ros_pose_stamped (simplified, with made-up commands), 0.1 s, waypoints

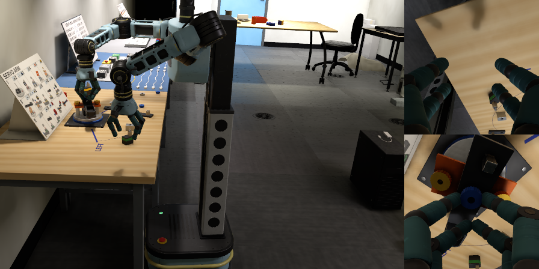R 472 -21 117, -4 7 -100, -81 -58 0, 20, tips 18 -18 131, 19 18 130, -19 7 127, -19 -6 127. L 280 438 136, -6 -17 -98, 94 -34 0, 54, tips 19 35 131, 19 -35 131, -19 -35 131, -19 35 131. Base. Camera 201 1788 674, -12 -92 -37, -99 11 6
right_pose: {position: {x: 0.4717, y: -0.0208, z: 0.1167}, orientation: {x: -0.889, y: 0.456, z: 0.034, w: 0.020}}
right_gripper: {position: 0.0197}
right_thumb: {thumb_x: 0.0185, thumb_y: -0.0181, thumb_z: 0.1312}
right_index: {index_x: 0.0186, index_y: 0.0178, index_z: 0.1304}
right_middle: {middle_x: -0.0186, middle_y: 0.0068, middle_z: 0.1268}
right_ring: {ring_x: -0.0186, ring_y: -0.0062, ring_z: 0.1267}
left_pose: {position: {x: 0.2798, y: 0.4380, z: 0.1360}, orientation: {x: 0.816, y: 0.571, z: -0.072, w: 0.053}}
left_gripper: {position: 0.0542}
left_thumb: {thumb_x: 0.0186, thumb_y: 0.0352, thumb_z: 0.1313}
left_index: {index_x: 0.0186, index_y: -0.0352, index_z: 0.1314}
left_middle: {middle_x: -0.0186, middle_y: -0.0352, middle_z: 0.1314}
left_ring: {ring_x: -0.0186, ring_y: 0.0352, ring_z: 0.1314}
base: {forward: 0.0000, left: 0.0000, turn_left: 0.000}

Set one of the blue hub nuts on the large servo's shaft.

right_pose: {position: {x: 0.4712, y: -0.0212, z: 0.1121}, orientation: {x: -0.887, y: 0.460, z: 0.035, w: 0.022}}
right_gripper: {position: 0.0050}
right_thumb: {thumb_x: 0.0184, thumb_y: -0.0071, thumb_z: 0.1282}
right_index: {index_x: 0.0186, index_y: 0.0019, index_z: 0.1244}
right_middle: {middle_x: -0.0186, middle_y: 0.0029, middle_z: 0.1248}
right_ring: {ring_x: -0.0186, ring_y: -0.0028, ring_z: 0.1250}
left_pose: {position: {x: 0.2799, y: 0.4383, z: 0.1357}, orientation: {x: 0.817, y: 0.570, z: -0.071, w: 0.052}}
left_gripper: {position: 0.0536}
left_thumb: {thumb_x: 0.0186, thumb_y: 0.0346, thumb_z: 0.1315}
left_index: {index_x: 0.0186, index_y: -0.0353, index_z: 0.1315}
left_middle: {middle_x: -0.0186, middle_y: -0.0353, middle_z: 0.1315}
left_ring: {ring_x: -0.0186, ring_y: 0.0353, ring_z: 0.1315}
